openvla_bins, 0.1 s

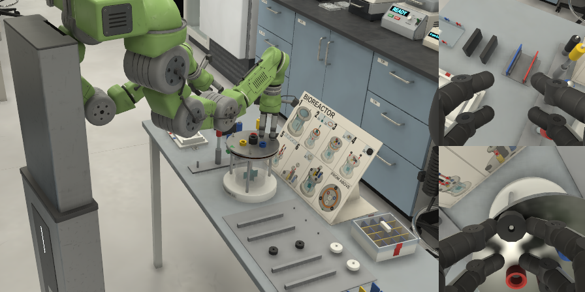R 161 -42 1810, -4 87 49, -16 47 -87, 22, tips 18 -19 147, 18 19 147, -18 14 145, -18 -15 145. L -24 -179 1927, 40 42 81, 76 34 -55, 32, tips 18 24 147, 18 -24 147, -18 -25 147, -18 24 147. Base. Camera 1033, 3 -87 -49

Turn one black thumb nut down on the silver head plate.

130 127 130 127 166 149 12 128 129 128 128 127 127 128 127 127 128 128 128 128 128 128 128 128 128 65 128 128 128 128 128 128 128 128 128 128 128 128 128 128 128
